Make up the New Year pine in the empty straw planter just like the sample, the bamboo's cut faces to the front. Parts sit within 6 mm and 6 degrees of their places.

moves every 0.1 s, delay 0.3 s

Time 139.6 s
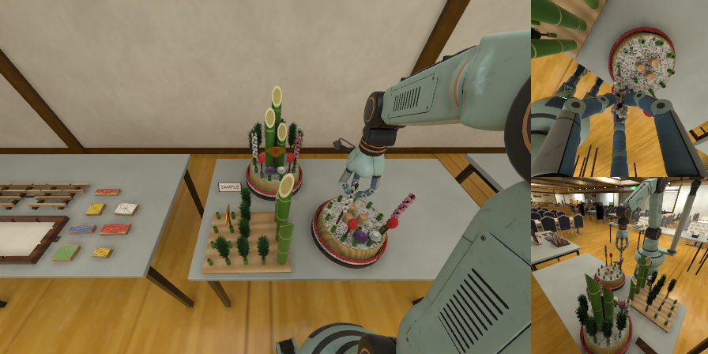C547 R567615348504600497599497516016t500485646i513508646m485508646e553510274

hold
R499500500
R497502499
R497504499
R498504499
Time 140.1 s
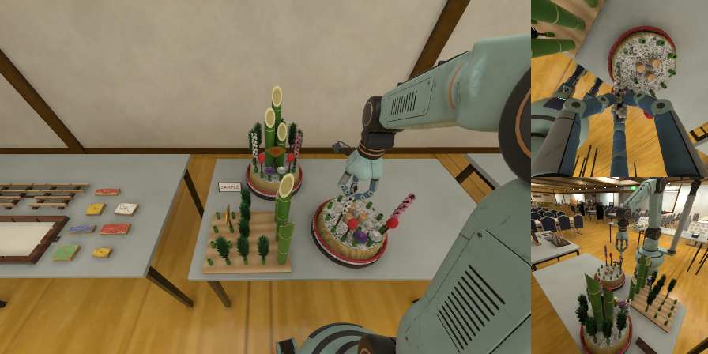C547 R567616348504600498599497516016t500485646i513508646m485508646e553510275

R499505500
R500505500
R500506500
R500506500
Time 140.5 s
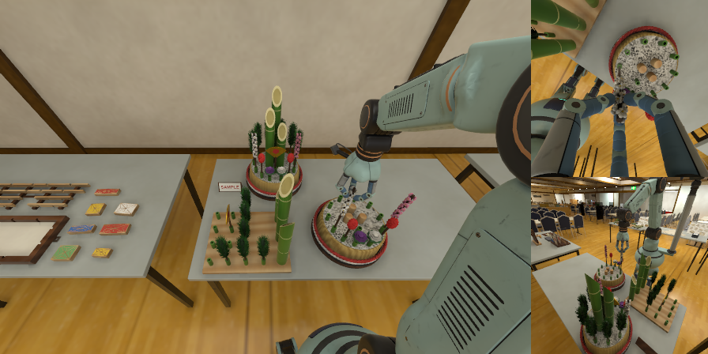C547 R566618347504600498599497516016t500485646i513508646m485508646e553511276

R500506500
R500505500
R500505500
R500506500
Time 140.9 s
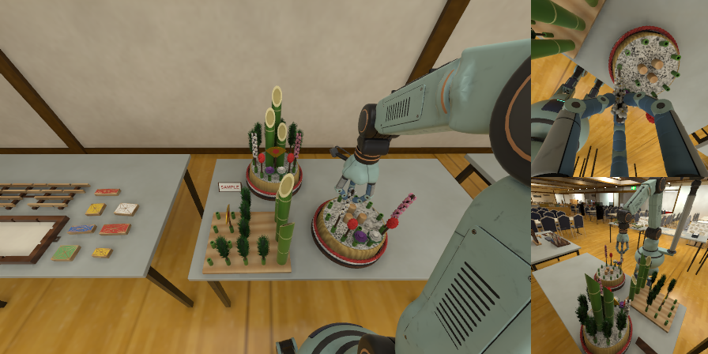C547 R566621347504600498599497516016t500485646i513508646m485508646e553511277

R500506500
R500505500
R500505500
R500506500
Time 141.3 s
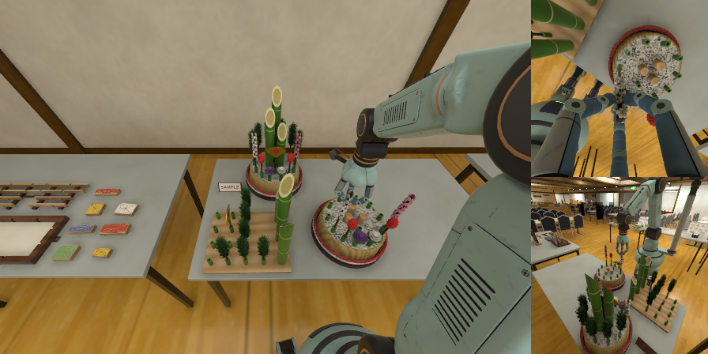C547 R566623347504600497599497516016t500485646i513508646m485508646e553511278

R500506500
R500504500
hold
hold
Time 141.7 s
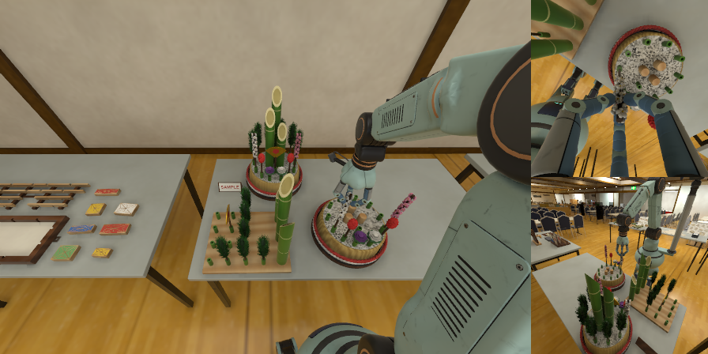C547 R566626347504600497599497516016t500485646i513508646m485508646e553512280

Rt500509496i487493493m513493493
Rt500504498i494496497m506497497
Rt500499500i500501500m499500500
Rt500498500i502501500m498501500
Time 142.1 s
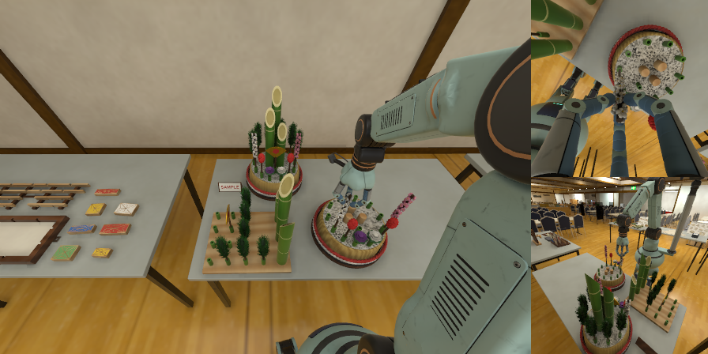C547 R566626347504600498599497516016t500485646i513508646m485508646e553512280

Rt500496500i504502500m497502500
Rt500492500i508505500m493504500
Rt500492500i507504500m494504500
Rt500495500m497502500
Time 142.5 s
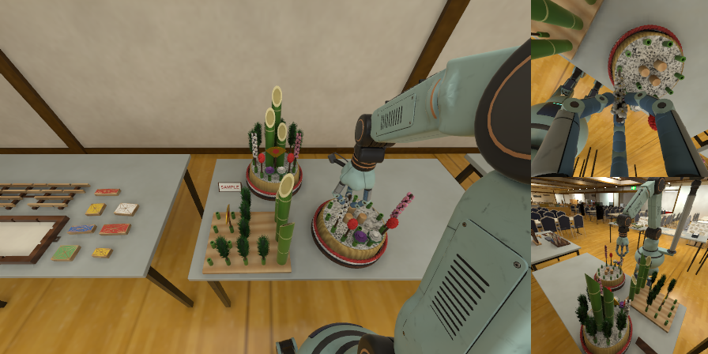C547 R566626347504600498599497516020t500482646i515509647m483509646e553512280

hold
R500495500
R500487500
R500477500
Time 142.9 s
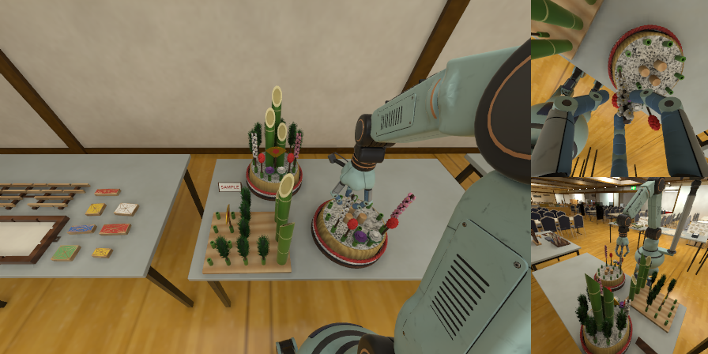C547 R566626347504600498599497516035t500474646i522513646m477513646e553512280

R500468500
R497464502
R492464506
R481467512499501500500
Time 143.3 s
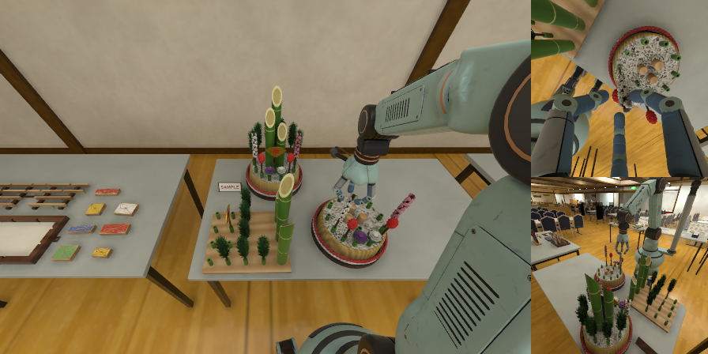C547 R566616347504600498599497516035t500474646i522513646m478513646e552510274

R469472519500502501500
R460480523500502501500
R457487523500502501500
R454493523500502501500
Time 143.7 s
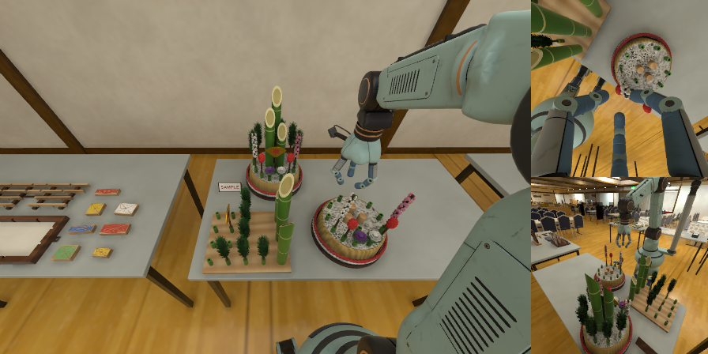C547 R560603351504600497599497515035t500474646i522513646m478513646e551509272

R452497522501502501500
R451502519501503501500
R451505516501503501500
R450509513501502501500
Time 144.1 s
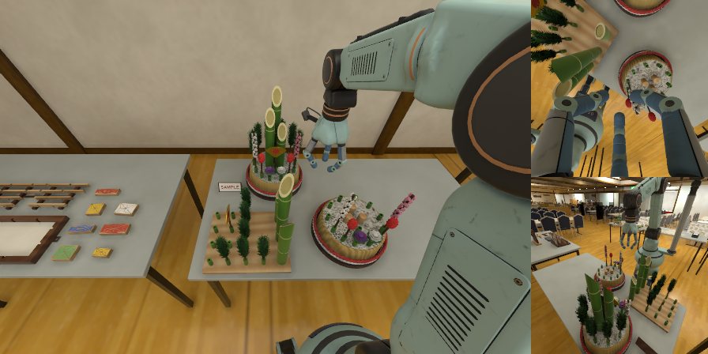C547 R540598361503600497599498512035t500474646i522513646m478513646e548512279

R450512510501502501500
R451516507501503501500
R452519503
R454522499500502502500
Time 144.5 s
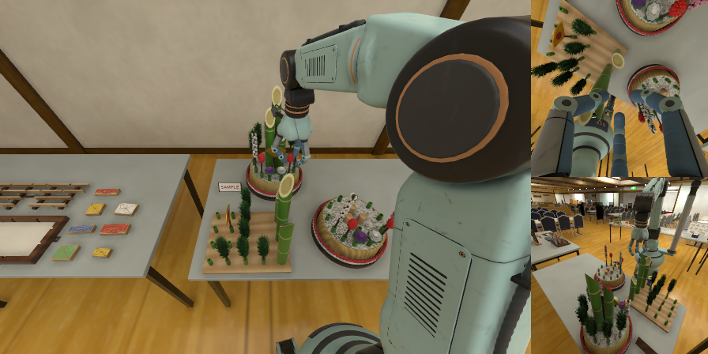C547 R518601368502600498600498508035t500474646i522513646m478513646e541516287

R455524495501503502500
R457527492
R458529490501502501500
R461532489
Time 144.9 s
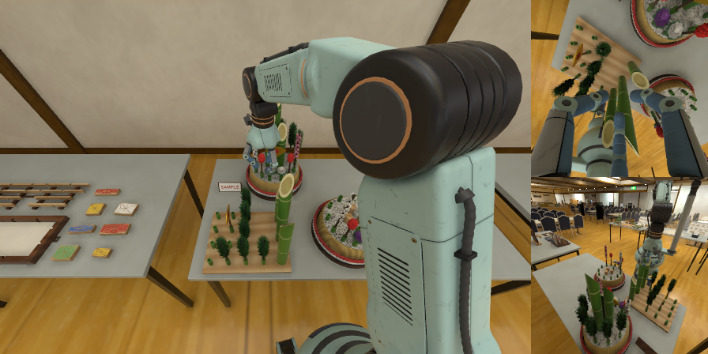C547 R497609369501600499600499504035t500474646i522513646m478513646e532521294

R463534487500501501500
R466536486500501501500
R468539486
R473542488
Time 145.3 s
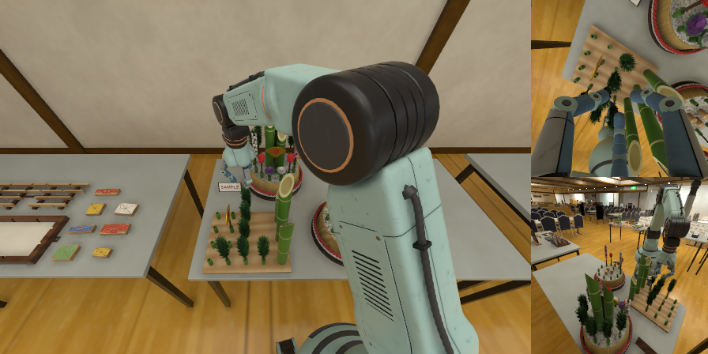C547 R479623364500600499600500502035t500474646i522513646m478513646e523526297

R480542490
R488537493
R496527497
R500516499
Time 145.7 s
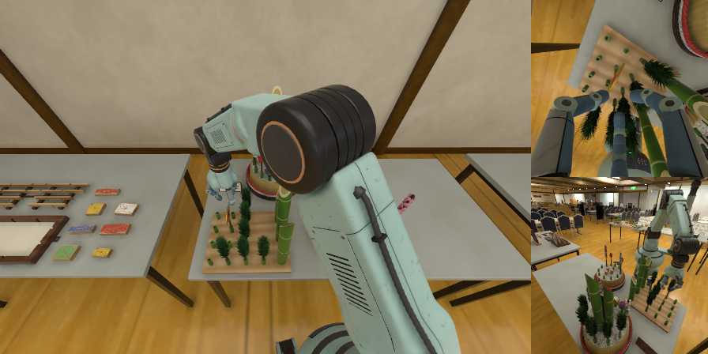C547 R466641359500600499600500501035t500474646i522513646m478513646e514533300

R500506500
hold
hold
R501501500i499499500
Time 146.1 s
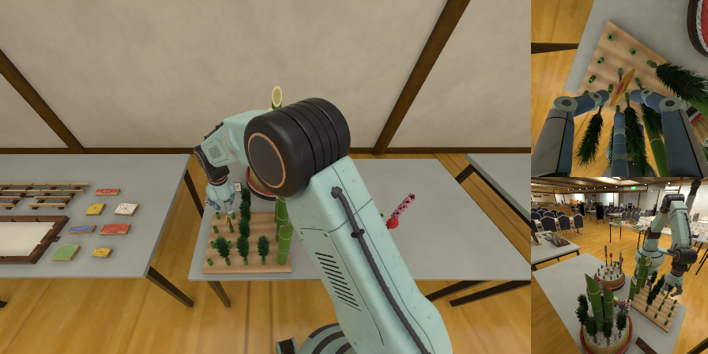C547 R464651358500600499600500501035t500474646i522513646m478513646e509539303

R501509502t500504500i496497500m504498500
R501517503
R501520502t500504500i496498500m504498500
R500519500t500504500i496498500m504498500
R500512500t500504500i496498500m504498500
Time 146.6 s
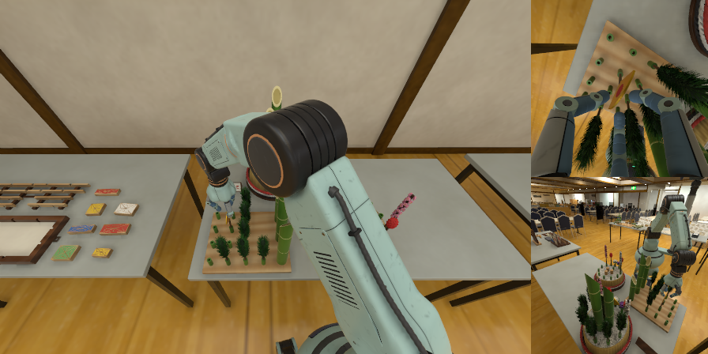C547 R464654358499600499600501501031t500476646i520512647m479512646e509539304

R500504500t500504500i496498500m504498500
Rt500504500i496498500m504498500
Rt500504500i496497500m504497500
Rt500504500i496497500m504497500
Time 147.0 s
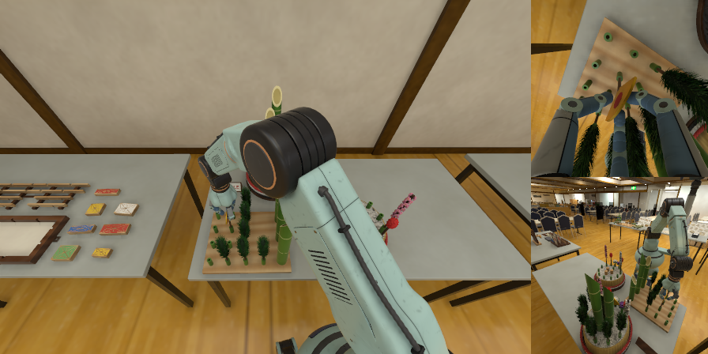C547 R464660358500600499600500501021t500481646i516509647m484509646e507543306

Rt500504500i495497500m504497500
Rt500504501i499500500m505497500
Rt500504500m505497499
Rt500505500i501500499m506496499
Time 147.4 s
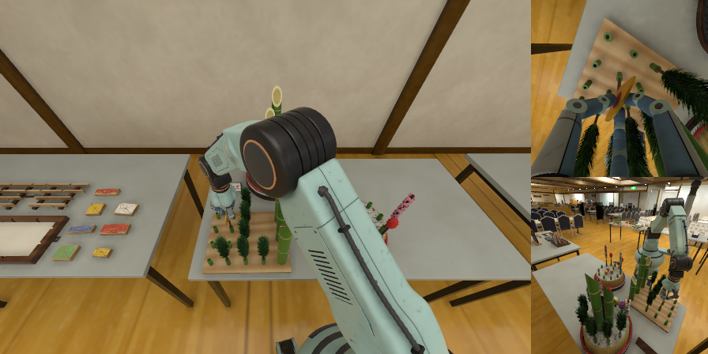C547 R464660358499600499600501501010t500487646i511507647m488507647e507543306

Rt500500499m506496499
Rt500503498i495496497m505496497
Rt500507496i489493495m509493494
Rt500512494i486491492m512491490
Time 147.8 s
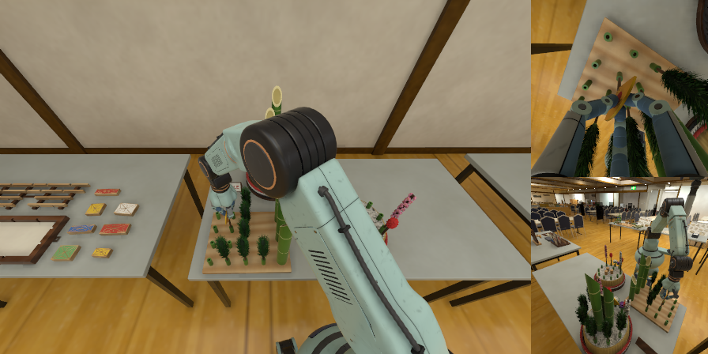C547 R464660358499600499600501501007t500490647i512507647m491507648e507543306

Rm513491491
Rm512491491
Rt500511494m511491492
hold
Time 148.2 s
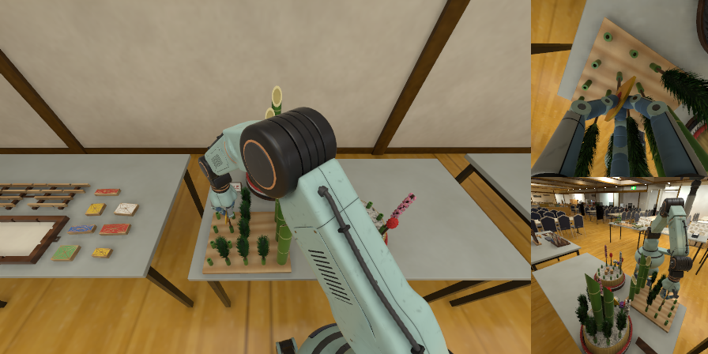C547 R464660358499600499600501501001t500490646i507506645m494506646e507543306

R500498500
R500491500
R500483500
R500476500
R500471500i491492494m510490493
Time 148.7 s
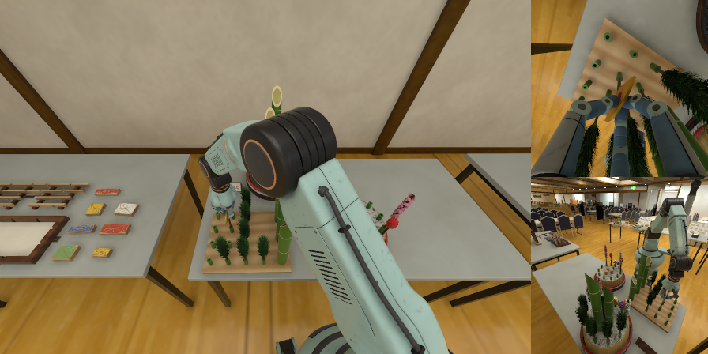C547 R464660358499600499600501501001t500491646i507506645m494506646e507543306

R500462500
R500454500
R500450500
R501448500
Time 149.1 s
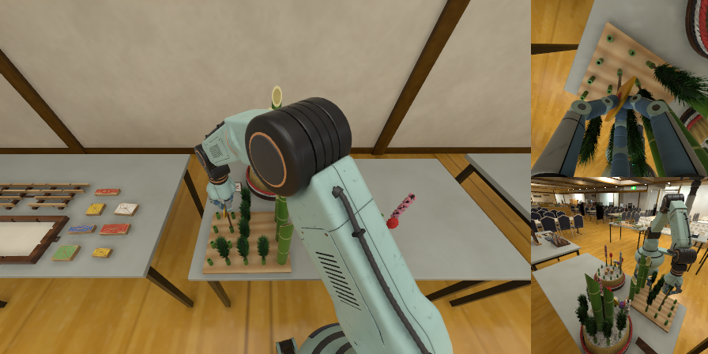C547 R464648358499600500600501501001t500490646i507505645m494506646e510538303

R502448501
R504449502
R511450504500499499500
R519453507500496499500
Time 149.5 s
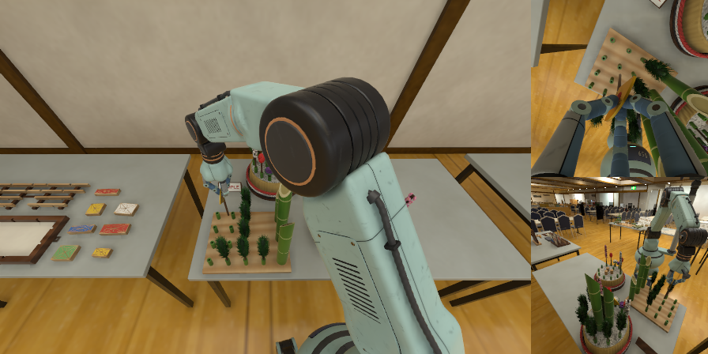C547 R464625358499600500600501501001t500490646i507505645m494505646e515530297

R529459510499492500500
R536466512499489500500i491491494m509489493
R542474513500487500500
R546481513500486500500
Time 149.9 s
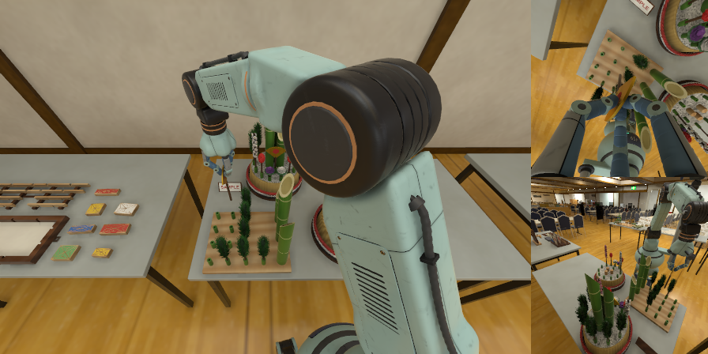C547 R471604361500600500600500505001t500490646i507505645m494505646e520524293

R550488512500485500500
R551493512500484499500
R552498511500482499500
R552502510500481500500
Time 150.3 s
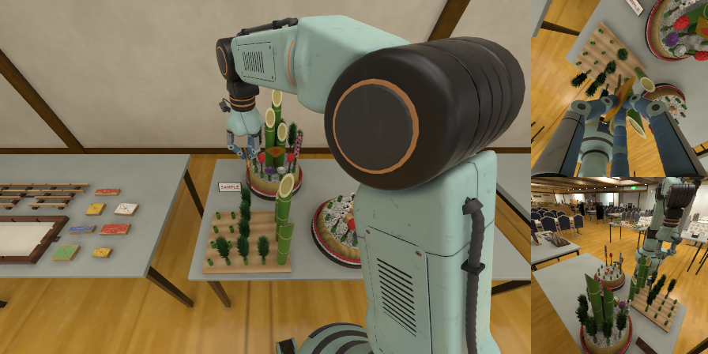C547 R493593367499600500596501528001t500490646i507505645m494505646e532519290

R552505508500481500500
R551506506500481499500
R552509504500480499500
R551511501500479500500
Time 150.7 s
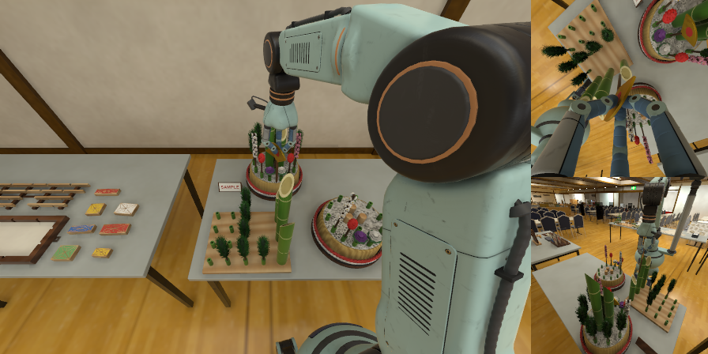C547 R513593370499600500586501550001t500490646i507505645m494505646e538517289

R550512498500480500500
R551514495500480499500
R550516491500480499500t499513493i492491494m508490493
R549517488500480500500
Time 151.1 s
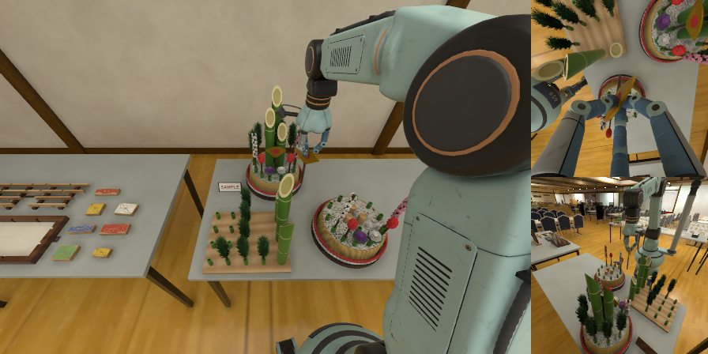C547 R536597372499600500567501574001t500490646i507505645m494505646e545516288

R547518484500481500500
R545519481500482499500
R542520479500483499500
R541522477500484500500
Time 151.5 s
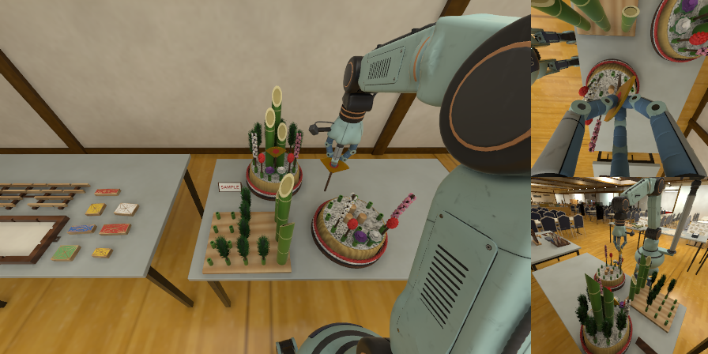C547 R558604367499600500542500591001t500490646i507505645m494505646e551515286

R539523475500485500500
R537525473500486500500
R531527474500488499500
R525528477500491499500
